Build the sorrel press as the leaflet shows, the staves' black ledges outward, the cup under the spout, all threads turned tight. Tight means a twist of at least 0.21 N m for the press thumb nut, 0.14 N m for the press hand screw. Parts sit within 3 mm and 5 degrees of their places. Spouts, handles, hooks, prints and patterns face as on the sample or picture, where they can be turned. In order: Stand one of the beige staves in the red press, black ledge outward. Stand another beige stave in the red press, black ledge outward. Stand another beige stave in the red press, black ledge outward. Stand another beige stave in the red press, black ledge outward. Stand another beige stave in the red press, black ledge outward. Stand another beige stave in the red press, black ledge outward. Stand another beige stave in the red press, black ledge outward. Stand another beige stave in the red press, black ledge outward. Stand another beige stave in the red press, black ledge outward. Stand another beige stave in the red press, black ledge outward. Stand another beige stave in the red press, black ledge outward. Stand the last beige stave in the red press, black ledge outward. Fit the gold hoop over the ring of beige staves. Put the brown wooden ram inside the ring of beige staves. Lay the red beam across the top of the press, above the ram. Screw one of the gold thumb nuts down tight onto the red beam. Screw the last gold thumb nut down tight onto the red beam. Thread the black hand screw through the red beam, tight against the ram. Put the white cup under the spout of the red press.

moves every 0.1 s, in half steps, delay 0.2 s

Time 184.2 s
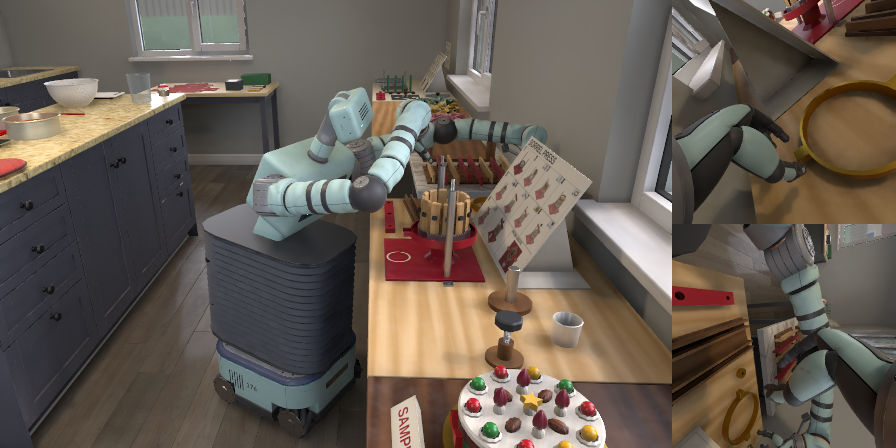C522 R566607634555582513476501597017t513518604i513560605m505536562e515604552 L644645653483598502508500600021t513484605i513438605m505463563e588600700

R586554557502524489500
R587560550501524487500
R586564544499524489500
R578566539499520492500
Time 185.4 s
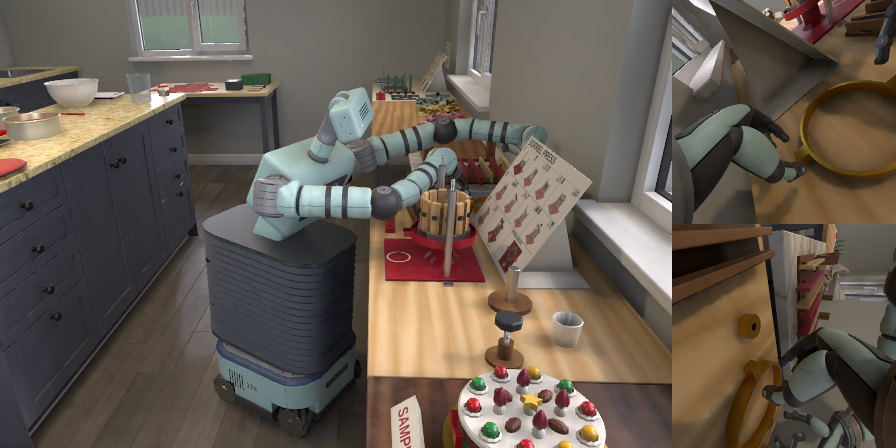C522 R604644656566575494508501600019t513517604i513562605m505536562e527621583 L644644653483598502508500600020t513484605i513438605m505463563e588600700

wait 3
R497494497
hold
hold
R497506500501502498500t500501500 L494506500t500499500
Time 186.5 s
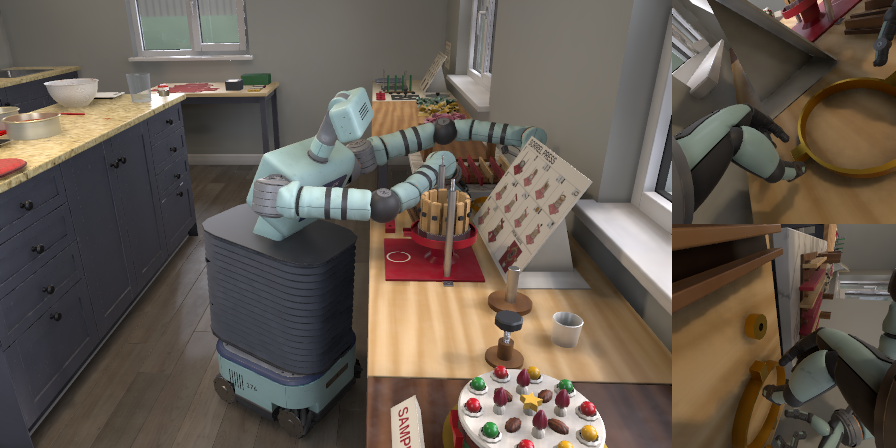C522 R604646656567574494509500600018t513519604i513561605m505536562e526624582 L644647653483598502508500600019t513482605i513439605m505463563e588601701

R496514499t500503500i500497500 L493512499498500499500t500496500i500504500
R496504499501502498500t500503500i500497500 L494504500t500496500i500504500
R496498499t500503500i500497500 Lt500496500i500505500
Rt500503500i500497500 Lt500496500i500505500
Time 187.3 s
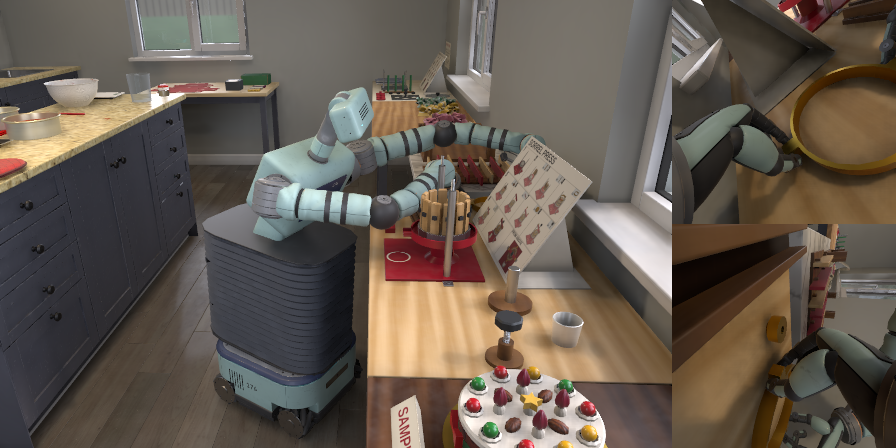C522 R604652655567574494510500600006t513526604i513554605m505536562e526627581 L644652652483599501509500600006t513473605i513447606m505463563e588603702

Rt500505498i500495498m500500499 Lt502485494i503516494
Rt501511496i501489496m500500497 Lt501485495m500500497
R497494500t502515495i503485495 L494492500
R496482499i502486495m500500497 L494480500m500500497
R493468499t501514495m500500497 L493468499
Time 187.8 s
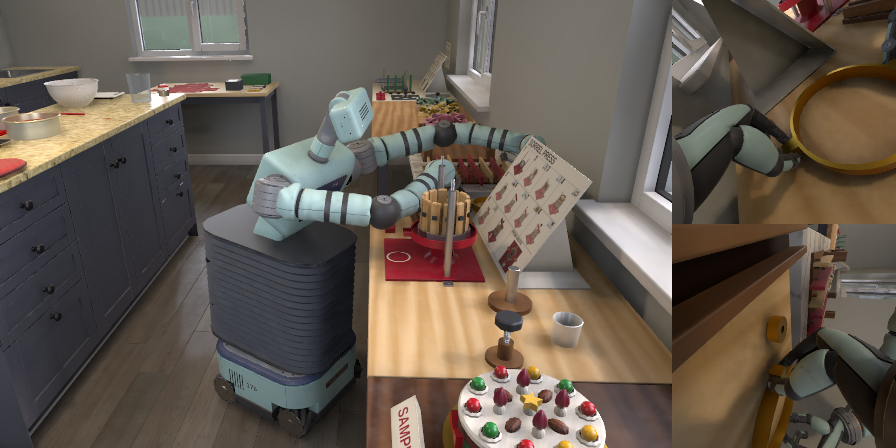C522 R604652655567574494510500600003t513529604i513552605m505537561e526627581 L644652652483599501509500600004t513472604i514449605m505463559e588603702

R483462498 L483462498
R470462498m500500497 L469460496m500500498
R446466495 L446464495
R424470492 L423470494
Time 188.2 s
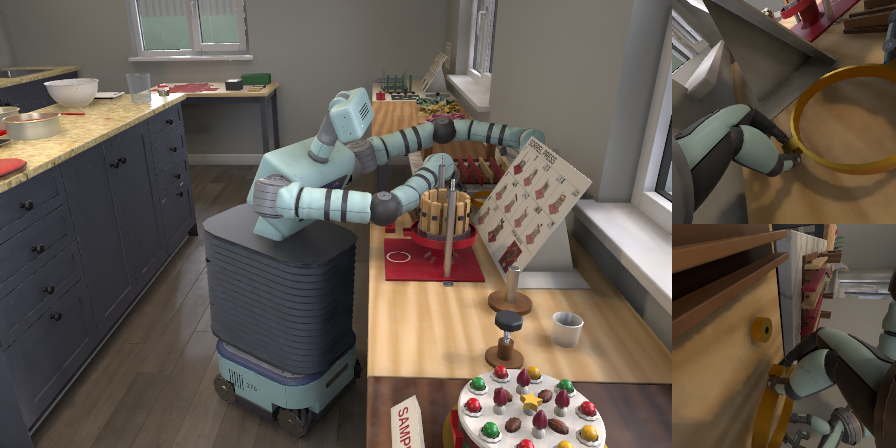C522 R602646655567574494510500600003t513529604i513552605m505537557e526625580 L642646652483599501508500600004t513472604i514449605m505463557e588600703

R414472491m500500498 L412470492t501485495m500500498
R412472492 L410470490
R413470487 L410470487
R414470480500498503500m500501498 L412468482m500499498
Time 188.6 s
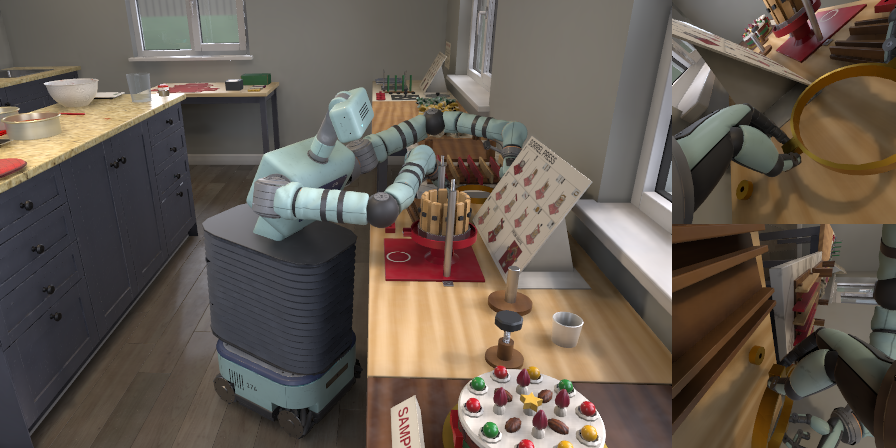C522 R587640654568573494510499600003t513529604i513552605m505537555e524622571 L627640650484599501508500600004t513472604i514449605m505463555e582596717

R423468464 L421466465
R436466446 L434464448
R453466429 L452466431e513480464
R469468420499498502500 L468468421e519474445
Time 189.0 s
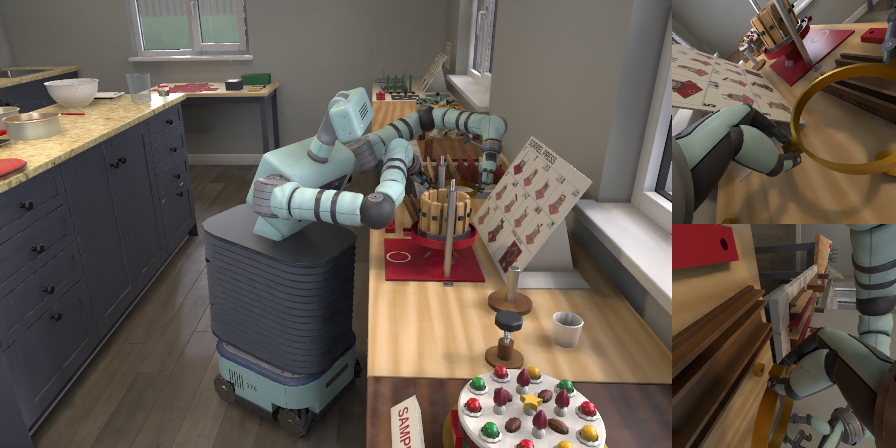C522 R569634647567574494509499600003t513529604i513552605m505538553e521619561 L609634644484599501508500600004t513472604i514449605m505462553e576594725

R479468415e454494431 L478468416499498502500
R486470416e450496432 L483470419
R487472427500498500500 L485472429500498500500
R489478440 L488478441
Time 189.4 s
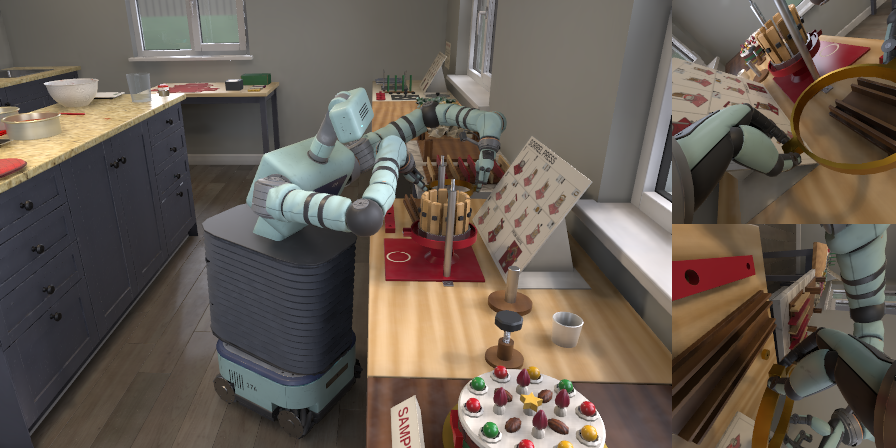C522 R563628630567574495508500600003t513529604i513552605m505538553e512617546 L603628627483598501508500600004t513472604i514449605m505462552e579589716

R493482457 L492482458
R495488472 L494488473
R495492488 L495492488
hold
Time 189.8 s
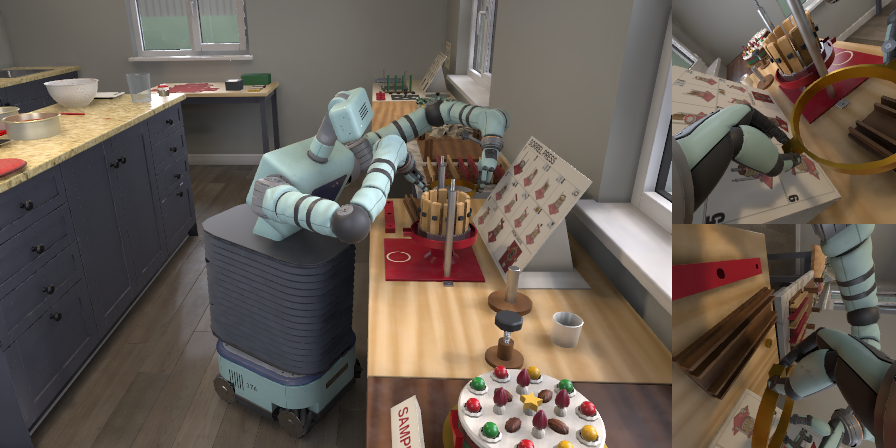C522 R562624618567574496507499600003t513529604i513552605m505538553e504616537 L602624616483598502507500600004t513472604i514449605m505462552e582586705

hold
hold
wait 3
R499496502
hold
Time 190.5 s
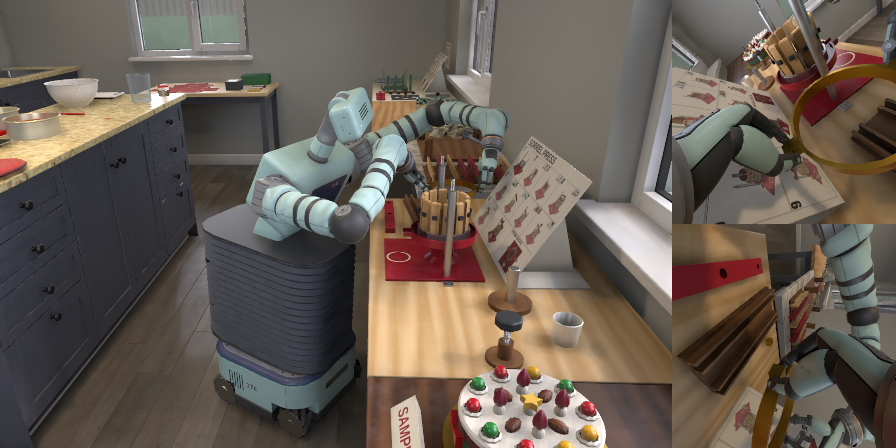C522 R562624617567574495507500600003t513529604i513552605m505538553e503616536 L602624615483598501507500600004t513472604i514449605m505462552e582585704

hold
hold
R496492499 L494490500
R494482500e495496503 L493478502498500499500e501494496
R493468502498500499500e489486509 L493464502e498482496
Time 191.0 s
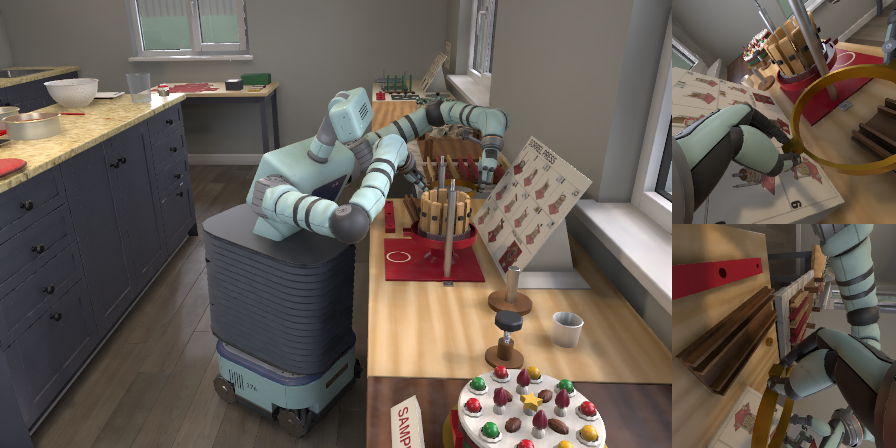C522 R562624617567574495507500600003t513529604i513552605m505538553e503616536 L602624615483598501507500600004t513472604i514449605m505462552e582585704

R493454505e484472512 L492452503e495466493
R495450503498500499500e481466513 L492448503e494460489
R497444500e481460513 L496442502500500497500e492458488
R498446499e479462511 L497446497e491458486
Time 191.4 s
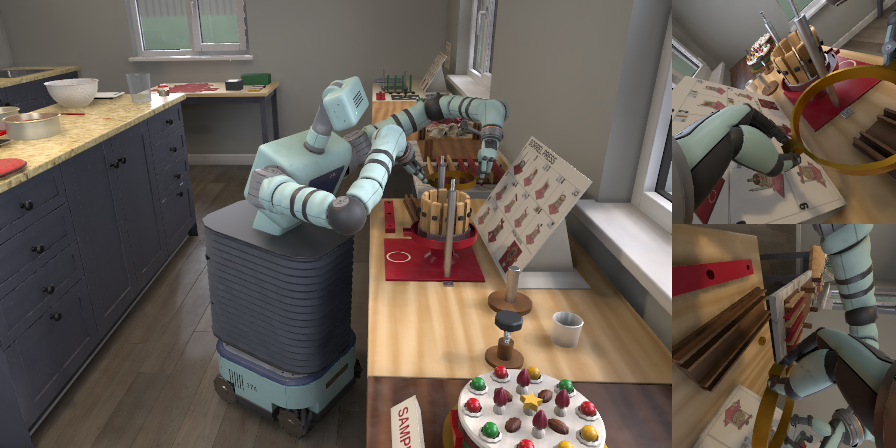C522 R561616618568574495507500600003t513529604i513552605m505538553e501611538 L601615615483599500507501600004t513472604i514449605m505462552e581581704

R497454500e479464511 L497454497e491458486
R497458500e478464510 L497456500e491458486
R497456500e478462510 L497456500e491458486
R497456500e478462510 L496456499e489458485
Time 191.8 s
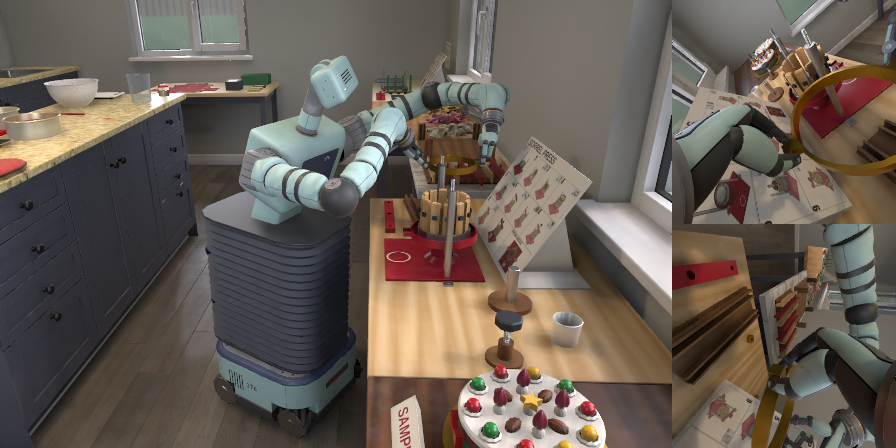C522 R561605618568573495507501600003t513529604i513552605m505538553e497602541 L601604615484599500507501600004t513472604i514449605m505462552e578571703

R498458499e479462511 L497456500e489460485
R498458499e479462511 L497458500t503485495e489460485
R498454499e481460513 L497456500e489460482
R498456499e481460513 L498456499e489460482
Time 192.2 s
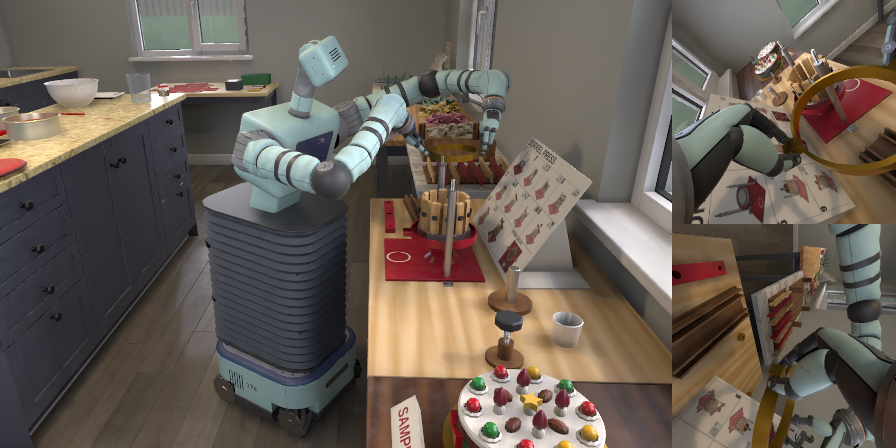C522 R561596618568573495507501600003t513529604i513552605m505538553e493592543 L601595615484599500507501600004t513472604i514449605m505462552e576561702

R497458500t500514495e482460511 L497458497500500500500e489462482
R498460499e484462512 L496460499e489464482
R498458499e484462512 L497460500e489466482
R498458499e484462512 L498458499e489466479
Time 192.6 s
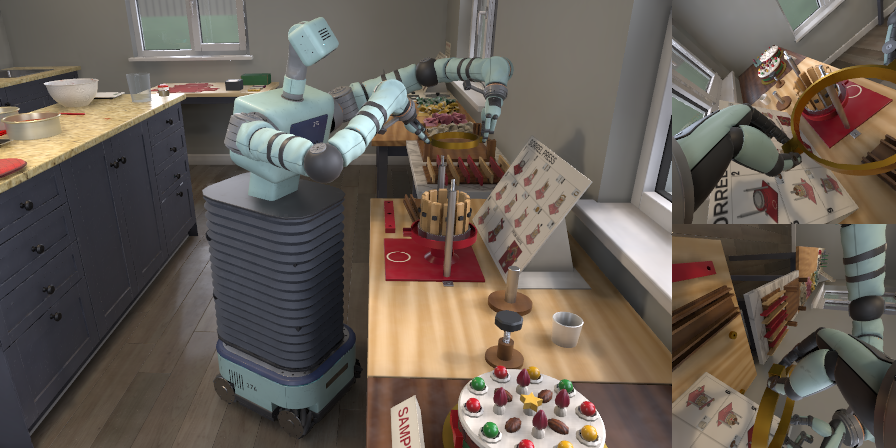C522 R561587618568574495507501600003t513529604i513552605m505538553e489582546 L601586615484599500507501600004t514472604i514449605m505462552e573551700

R498464499502500501500e484466512 L498464499500500500500e489468479
R498474499e485472511 L498476499502500501500e490474481
R498488499e491486508
L498498499
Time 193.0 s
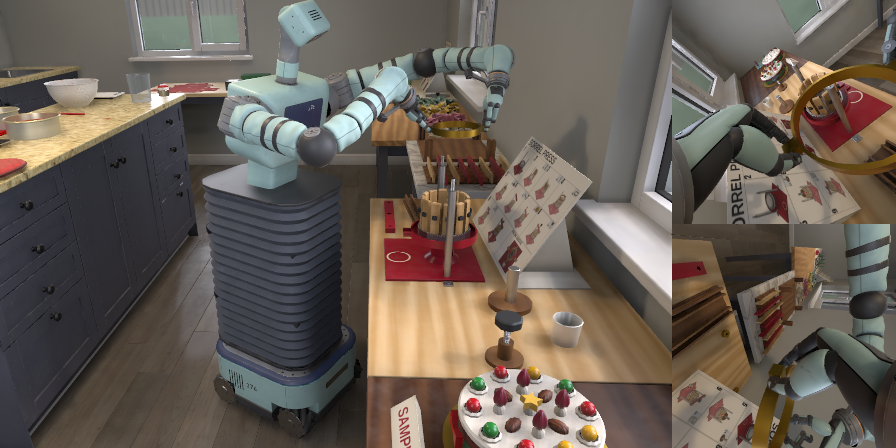C522 R561579617567574495507500600003t513529604i513552605m505538553e485574549 L601579615483599501507501600004t514472604i514449605m505462552e570543697

hold
R498494499
R497492500
hold
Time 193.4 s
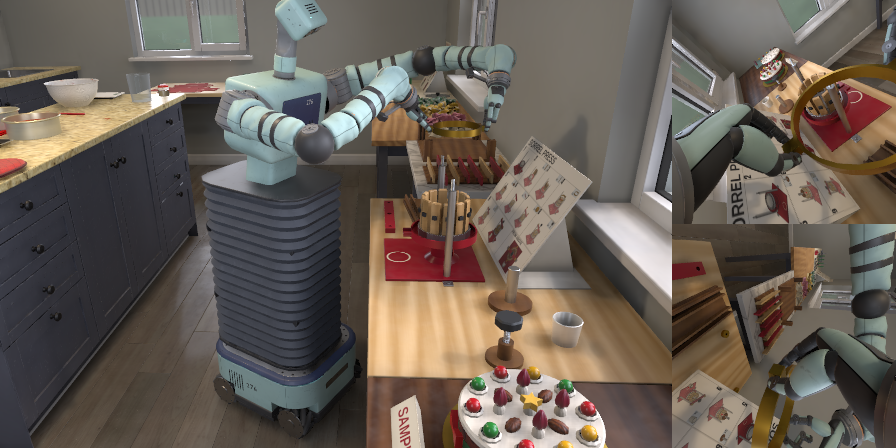C522 R562579617567574495507500600003t513529604i513552605m505538553e484572550 L602579615483598501507500600004t514472604i514449605m505462552e570542696

B501497500
B503489500
B507477500
B511464500
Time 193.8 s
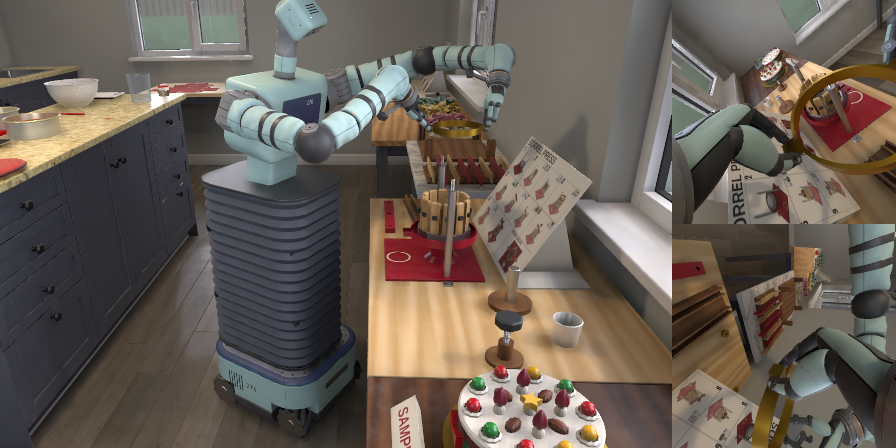C522 R562579617567574495507500600003t513529604i513552605m505538553e484572549 L602579614483599501507500600004t514472604i514449605m505462552e570541695

B515453500
B517446500
B518443500
B518442500
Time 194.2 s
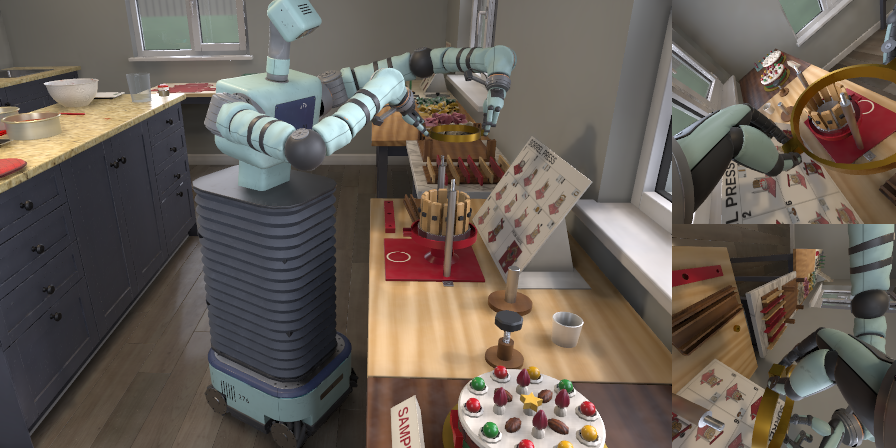C522 R556579599567574495507500600003t513529604i513552605m505538553e479572534 L596579597483599501507500600004t514472604i514449605m505462552e565541680

R498494509500500500500 B517445500
B515451500
B512461500
B509472500
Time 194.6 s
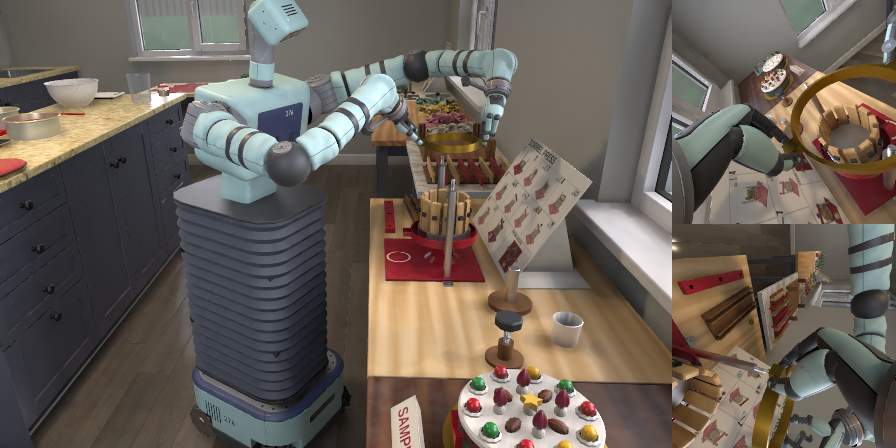C522 R549579574567574496507499600003t513529604i513552605m505538553e472572510 L589579571483599501507500600004t514472604i514449605m505462552e558541656

B505485499
R502496513
hold
hold
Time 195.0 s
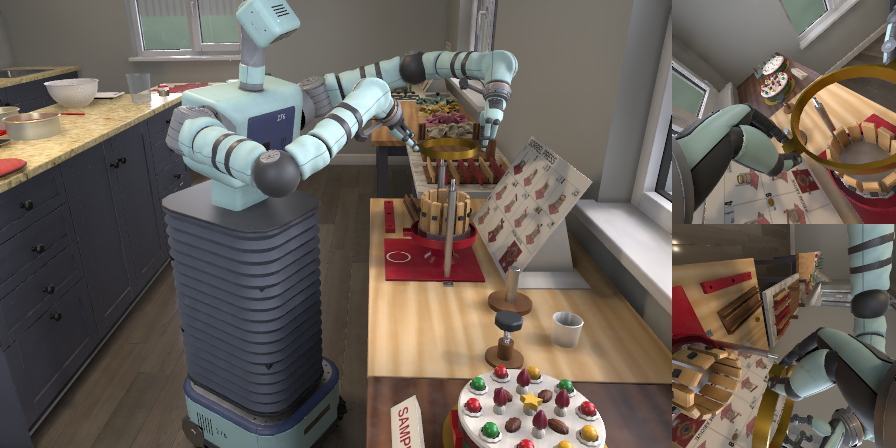C522 R545579563567574496507499600003t513529604i513552605m505538553e468572497 L585579560483599502507500600004t514472604i514449605m505462552e554541643

hold
hold
R494514492 L494514492
R494536495 L493536496
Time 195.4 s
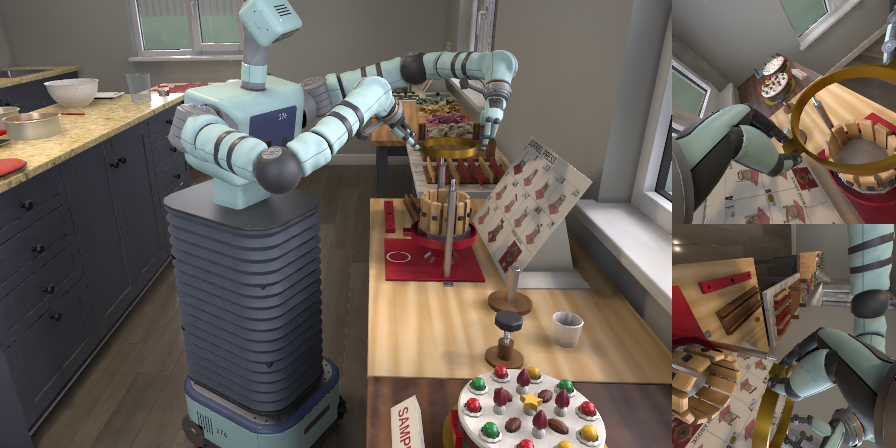C522 R546579565567574495507500600003t513529604i513552605m505538553e468572497 L586579562483599501507500600004t514472604i514449605m505462552e554541643

R493562496 L493562496
R494580495 L493578496
R494580495 L493578496
R494568495 L493568496
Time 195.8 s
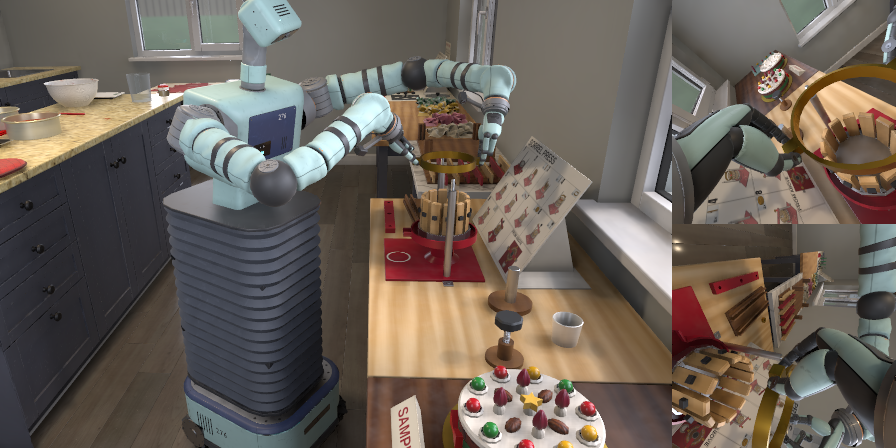C522 R545590563567574495507499600003t513529604i513552605m505538553e466578496 L585590560483599501507500600004t514472604i514449605m505462552e555545643

R494548498 L494548498
R494530500 L494528500
R496514502 L496512502
hold
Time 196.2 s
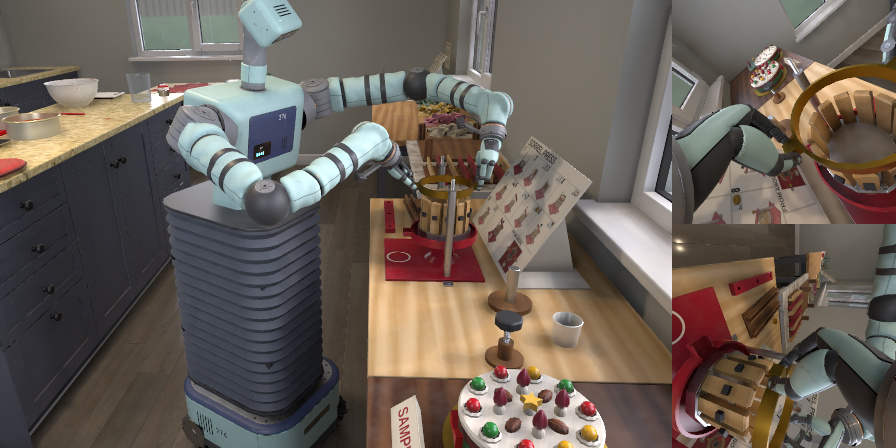C522 R545604562567574496507499600003t513529604i513552605m505538553e462587496 L585604560483599501507500600004t514472604i514449605m505462552e556553643

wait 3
Rt499514495
hold
L494492500
R497496500500498500500
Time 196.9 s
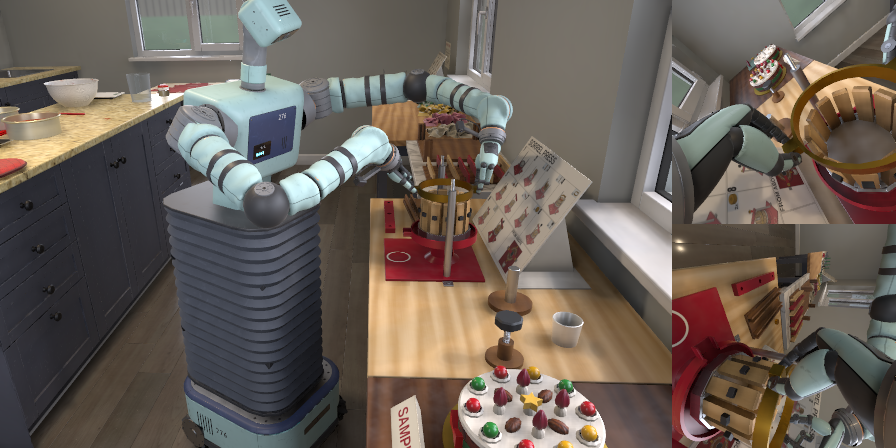C522 R545605562567574495507499600003t513529604i513552605m505538553e462589496 L585605560483599501507500600004t514472604i514449605m505462552e556554643

L497496500
L497496500
hold
R500496503502500501500 L497498503502498501500
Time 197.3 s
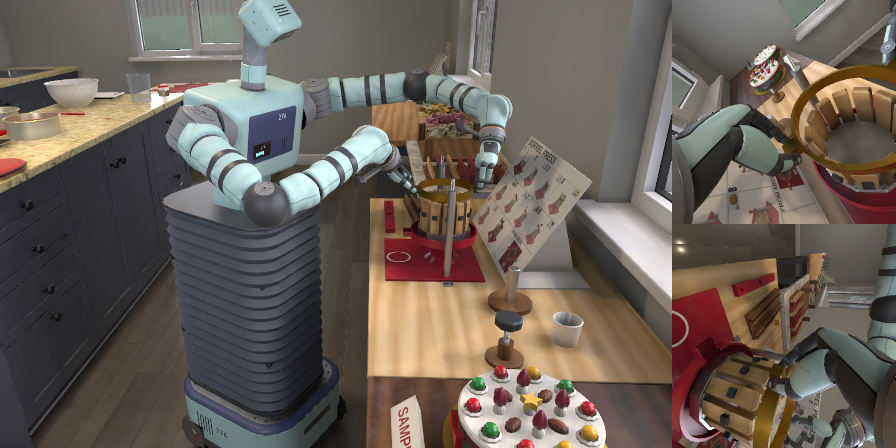C522 R545605562567574496506500600003t512529604i513552605m505538553e462589496 L585605560483599501507500600004t514472604i514449605m505462552e556554643

R502498504 L500502506
R502502504 L500504506500500503500
R500504503 L497506503
R499506502502500501500 L497506500
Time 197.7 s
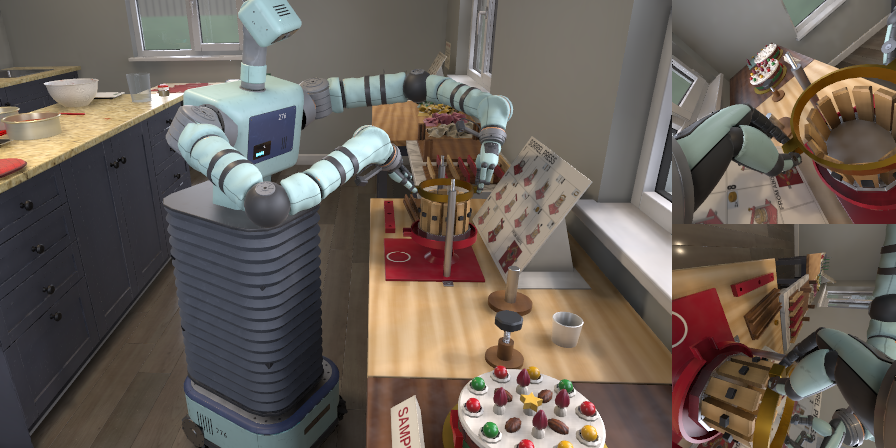C522 R545605563566575496507499600003t512529604i513552605m505538553e462589496 L585605560482598502506500600004t514472604i514449605m505462552e556554643

R497506500 L497506500
R497506500 L496506502
R497508500 L494506500
R497508500 L496506499
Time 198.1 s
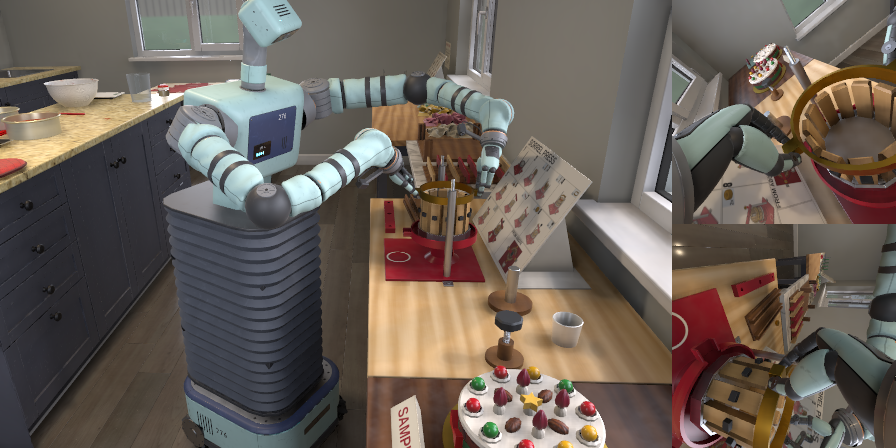C522 R546607563566575497507498600003t512529604i513552605m505538553e462590497 L586608561481598501507500600004t514472604i514449605m505462552e557556643

R497506500 L497506500
R497506500 L496506502
R497506500 L494506500
R497506500 L496506499
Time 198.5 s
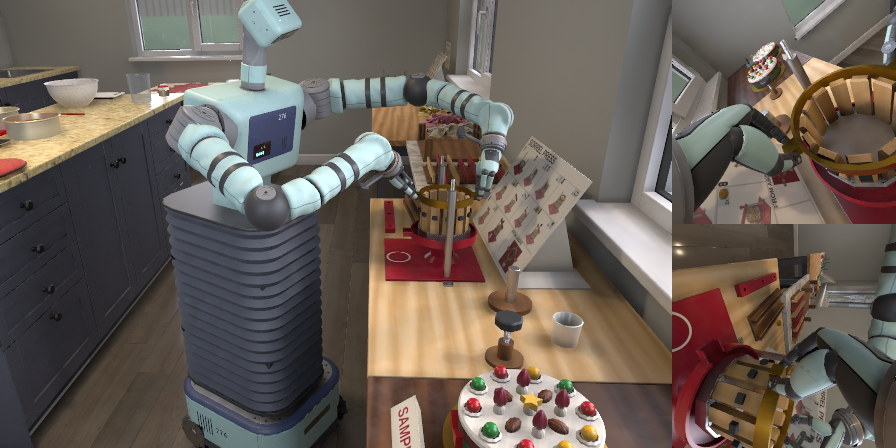C522 R546610563566575497507498600003t512529604i513552605m505538553e462591497 L586610561481598501507500600004t514472604i514449605m505462552e557557643

R497506500 L497506500
R497508500 L496506502
R497508500 L496506502
R497506500 L496506502
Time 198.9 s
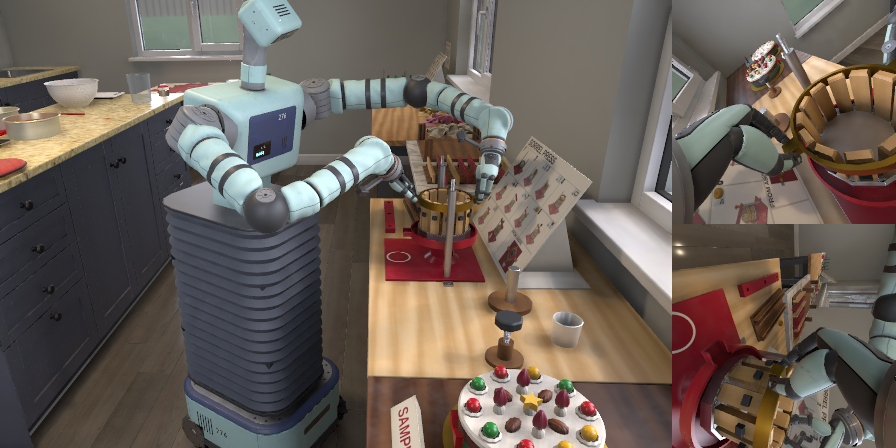C522 R546612563566575497507498600003t512529604i513552605m505538553e461593497 L586612561481598501507500600004t514472604i514449605m505462552e557558643

R497506500 L496506499
R496506502 L496506499
R497506500 L496504502
L496502502
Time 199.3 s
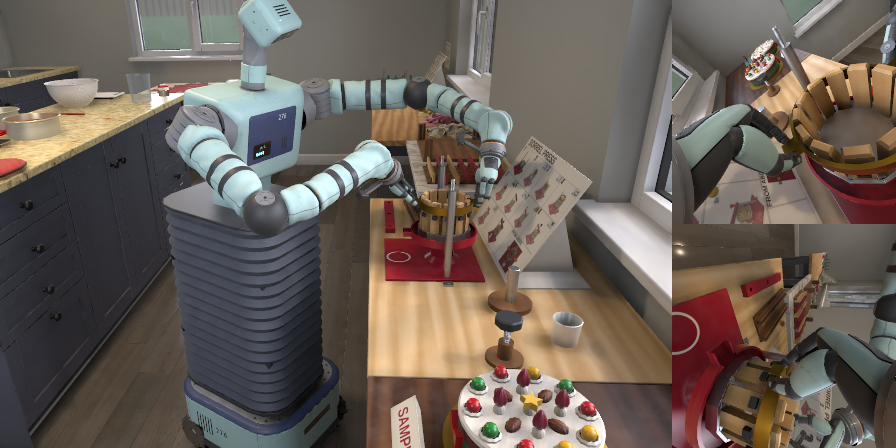C522 R546614563566575497507498600003t512529604i513552605m505538553e461594498 L586615561481598501507500600004t514472604i514449605m505462552e557559643

hold
R499498502
hold
R497498500t501512496i502488496 Lt501487496i502512496
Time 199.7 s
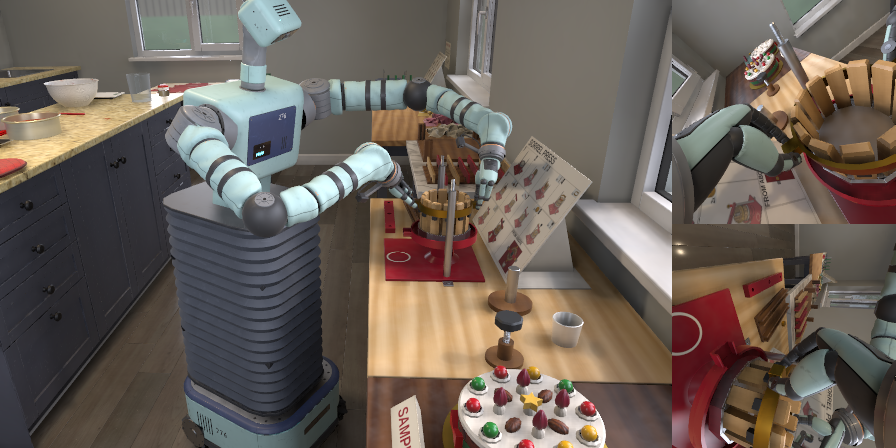C522 R545615563566575497507498600003t512529604i513552605m505538553e460595498 L585616561481598501507500600004t514472604i514449605m505462552e557560642

Rt500505499i501495499 Lt500495499i500505499
R497496500t500499500i500501500 L497496500t500501500i500499500
R499494502t500499500i500501500 Lt500501500
R499492502t500498500i500501500 L497494500t500502500i500499500
R497482500t500498500i500502500 L496484502t500502500i500498500
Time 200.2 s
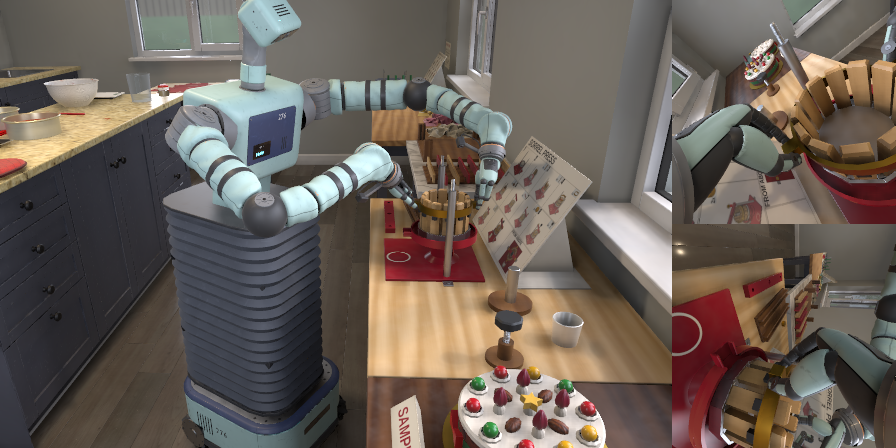C522 R545616563566575497507498600005t512528604i513553605m505538553e460595498 L585616561481598501507500600006t513473604i513448605m505462552e557560642

R497470500t500495500i500504500 L496472502t500505500i500495500
R497456500t500492500i500508500m500499504 L498464506t500508500i500492500m500501504
R497444500t501492500i500506500m500498506 L498464514m500502506
R497450500i500503500m500499507 L502468537501506498500i499496500m500501507
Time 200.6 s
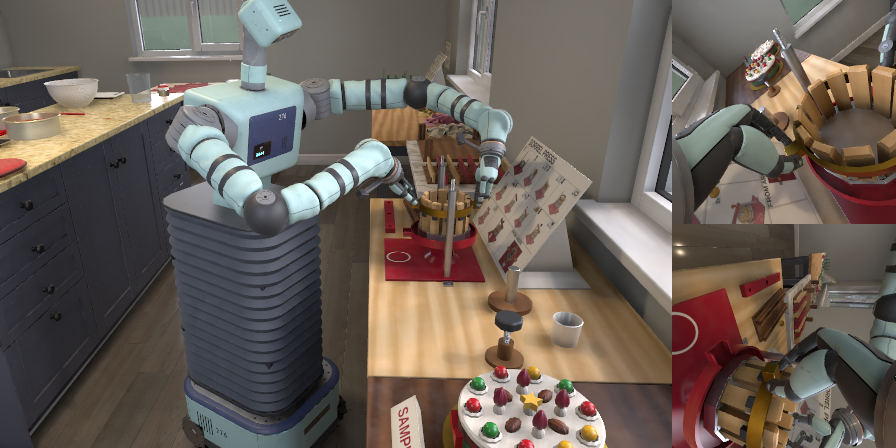C522 R546612563566575497507498600009t512525604i513556605m505538553e461593498 L585613561481598501507500600010t513476604i514445605m505462552e557558643

R497464500m500500505 L508474560500514497500m500500506
R497478500m500501504 L507478583498528496500m500500504
L502480600498542493500
L491482607499548492500
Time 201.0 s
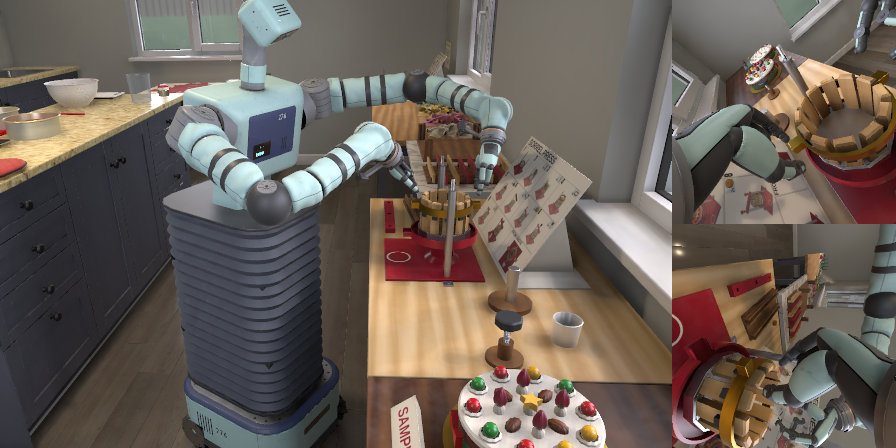C522 R545603563566575497506498600018t513518604i513561605m505536560e463588497 L587607568483598502511500599019t513482604i513439605m505463560e557555649

L479482606498552493500m500500501
L461484602498552493500
L444488594497552492500
L427490583495552493500
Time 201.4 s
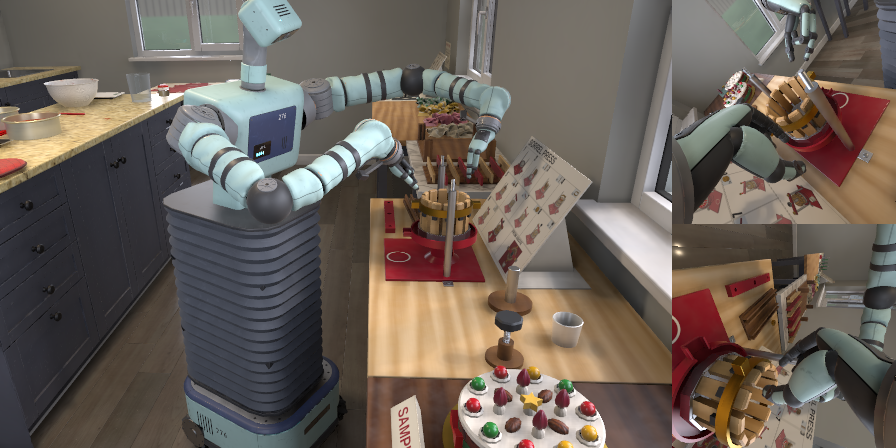C522 R546602563566575497506498600019t513517604i513561605m505537562e463587497 L586603591490599505544500590019t513483604i513438605m505464562e555552663

L414492571495552496500
L407496557495550496500
L408500544495544496500
L418504532496532499500
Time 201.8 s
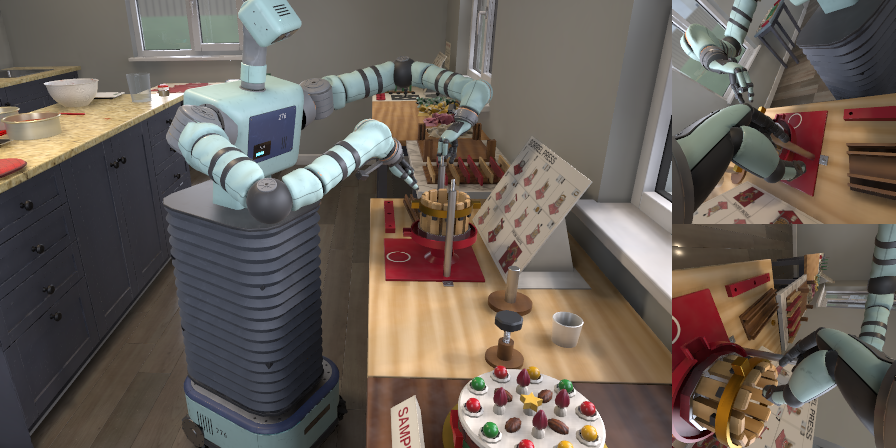C522 R545602563566575497506498600019t513517604i513561605m505537562e463587497 L572602609498600503575499567019t513483604i513438605m505464562e549548679

L432506523499520502500
L450510515499512502500
L469512508
L483506504
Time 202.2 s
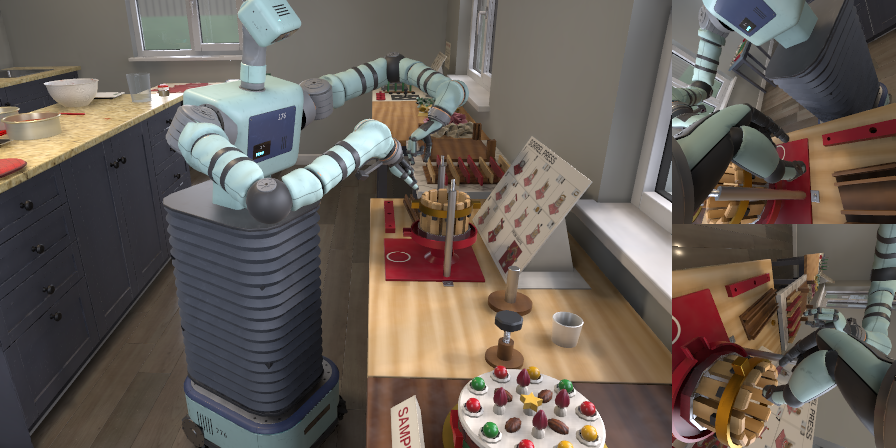C522 R545602563566575497506498600019t513517604i513561605m505537562e463587497 L555603617501600500589499546019t513483604i513438605m505464562e543546688

L492500501
L496498499
hold
hold
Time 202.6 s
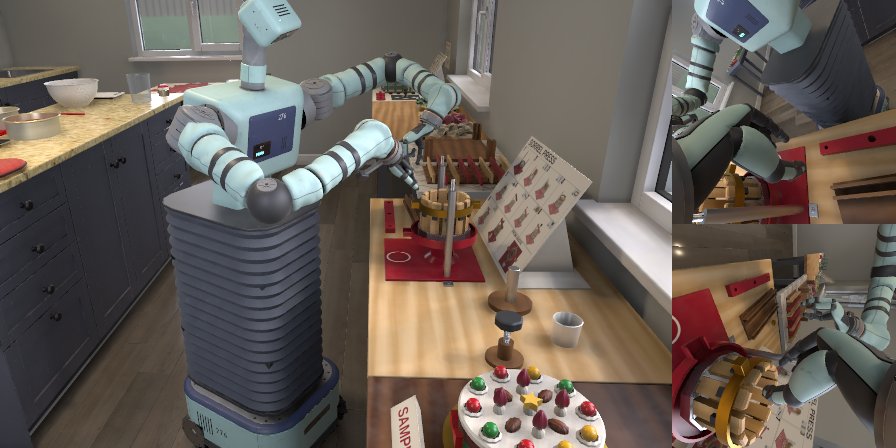C522 R546602563566575497507498600019t513517604i513561605m505537562e463587497 L551605618500600500590500544019t513483604i513438605m505464562e542546690

hold
Ri500501501m500500501
Rt500495501i501507501m499500506
Rt500485502i502515502m499508526
Rt500477500i505522500m498532540
Rt500478498i506519498m500550534
Rt500485497i504512497m501539518
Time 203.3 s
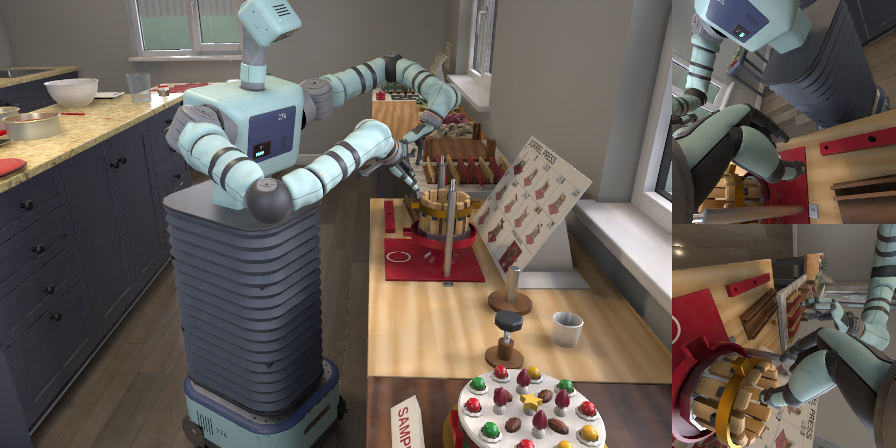C522 R545602563566575497507498600035t513508606i514573607m504539579e463587497 L551605618500600500590500544019t513483604i513438605m505464562e542546690

Ri503506498m501524502
Rt500497499m501511500
Ri501503499
hold
